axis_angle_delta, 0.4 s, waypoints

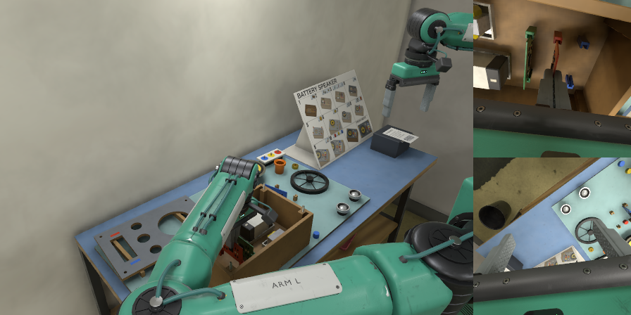R 499 -41 353, 0 0 -100, 0 100 0, 110. L 427 461 95, 9 5 -99, -44 90 1, 1. Base. Camera -182 643 716, 82 -26 -51, -30 -95 0

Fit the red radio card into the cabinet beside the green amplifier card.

right position: 0.0 0.0 0.0; rotation: 0.91 -0.37 0.19 0.1
left position: 0.1 0.0 -1.5; rotation: -0.63 -0.42 0.65 0.1; gripper: 0.0
base: 0.0 0.0 0.0
